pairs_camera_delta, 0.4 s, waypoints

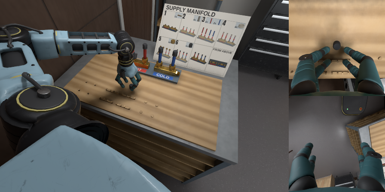R 504 131 155, 0 61 80, -72 -55 42, 112, tips 19 -66 131, 19 66 131, -19 66 131, -19 -66 131. L -73 -56 675, 1 60 80, 92 31 -24, 32, tips 18 24 131, 19 -24 131, -19 -24 131, -19 23 131. Base. Head 44 53. Camera 563, 0 -60 -80

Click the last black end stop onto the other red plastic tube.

R: position x=+0 y=+0 z=+0 rotation rx=+0.1 ry=+0.0 rz=+0.0 thumb thumb_x=+0 thumb_y=+0 thumb_z=+0 index index_x=+0 index_y=+0 index_z=+0 middle middle_x=+0 middle_y=+0 middle_z=+0 ring ring_x=+0 ring_y=+0 ring_z=+0 | L: position x=+0 y=+16 z=+21 rotation rx=-0.1 ry=+0.1 rz=+0.0 grip=-1 index index_x=+0 index_y=+0 index_z=+0 middle middle_x=+0 middle_y=+0 middle_z=+0 ring ring_x=+0 ring_y=-1 ring_z=+0 | base forward=+0 left=+0 turn_left=+0.0
